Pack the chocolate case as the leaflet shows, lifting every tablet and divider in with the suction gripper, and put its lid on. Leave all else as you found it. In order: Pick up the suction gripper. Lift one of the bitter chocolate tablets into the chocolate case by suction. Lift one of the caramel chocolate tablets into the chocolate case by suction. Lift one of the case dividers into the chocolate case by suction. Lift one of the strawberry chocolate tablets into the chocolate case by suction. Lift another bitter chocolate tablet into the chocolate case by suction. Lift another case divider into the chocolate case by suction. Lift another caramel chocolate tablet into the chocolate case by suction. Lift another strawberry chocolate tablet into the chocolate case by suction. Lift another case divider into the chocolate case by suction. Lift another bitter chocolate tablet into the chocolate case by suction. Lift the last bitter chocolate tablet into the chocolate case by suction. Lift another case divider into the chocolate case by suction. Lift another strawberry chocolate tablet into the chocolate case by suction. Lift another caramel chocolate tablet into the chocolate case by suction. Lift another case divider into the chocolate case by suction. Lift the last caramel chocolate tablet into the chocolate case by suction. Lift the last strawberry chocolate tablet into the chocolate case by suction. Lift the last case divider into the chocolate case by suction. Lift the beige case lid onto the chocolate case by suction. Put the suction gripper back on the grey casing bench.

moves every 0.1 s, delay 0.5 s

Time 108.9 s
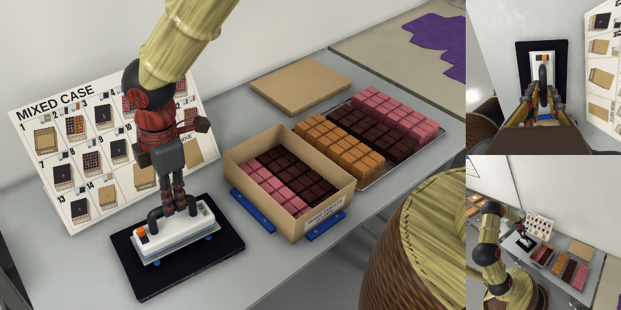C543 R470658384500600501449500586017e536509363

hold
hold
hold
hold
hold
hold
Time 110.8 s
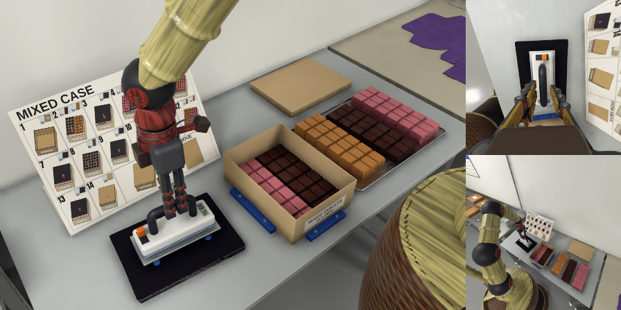C543 R470658384500600500449500586031e536509363

R478509478496500506500
R490509481498500504500
R498508488
R501508494
R503505496
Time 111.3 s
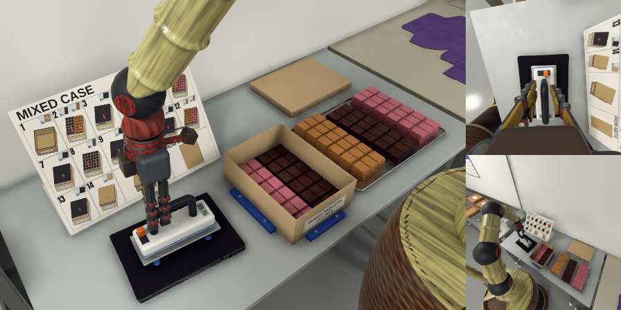C543 R458661377491599495449500586031e532513362

R505502494
R506501492
R506501492
R505497495
R502492499
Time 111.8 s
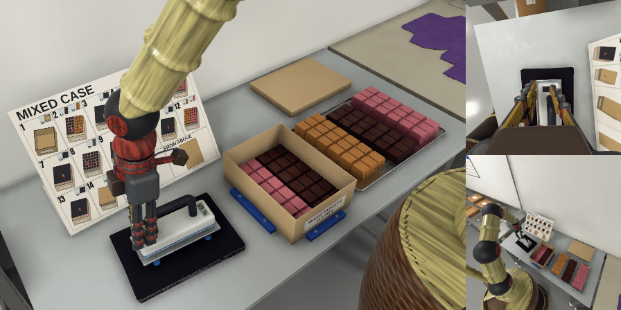C543 R455665371488599493449500586031e530516360

R498490508
R497490518
R506491523501500498500
R517490523502500496500
R527489521504500494500
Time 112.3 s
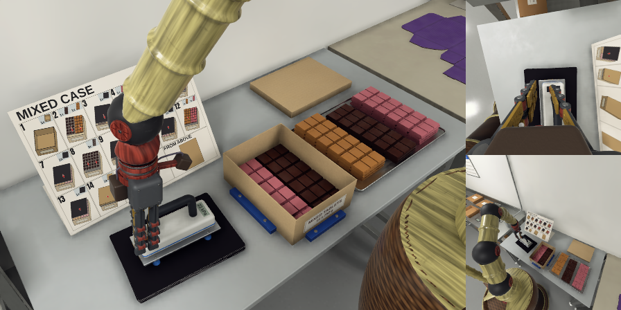C543 R457664369488599493449500586031e531514358

R532490519504500493500
R529492515504500493500
R521494511503500495500
R512497505502500497500
hold
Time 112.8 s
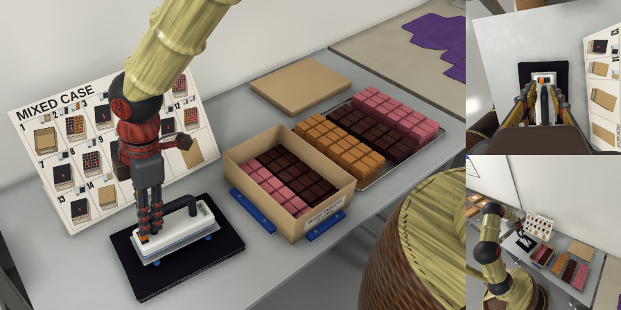C543 R459660378491599495449500586031e532513362

hold
R501497500
hold
hold
R502499500500500500478
